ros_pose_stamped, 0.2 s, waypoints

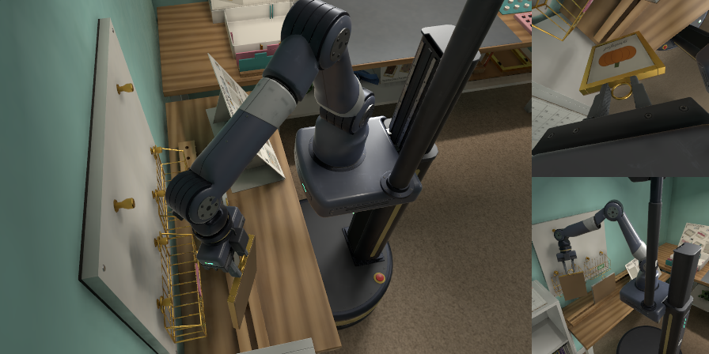R 396 348 395, -24 12 -96, -44 -90 0, 35. Base. Camera 405 672 1136, -11 -57 -81, -98 20 0
pose: {position: {x: 0.3962, y: 0.3479, z: 0.3951}, orientation: {x: -0.965, y: 0.223, z: 0.133, w: 0.033}}
gripper: {position: 0.0350}
base: {forward: 0.0000, left: 0.0000, turn_left: 0.000}

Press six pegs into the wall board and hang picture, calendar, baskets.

pose: {position: {x: 0.3987, y: 0.3486, z: 0.4634}, orientation: {x: -0.921, y: 0.363, z: 0.128, w: 0.055}}
gripper: {position: 0.0001}
base: {forward: 0.0008, left: -0.0001, turn_left: 0.000}
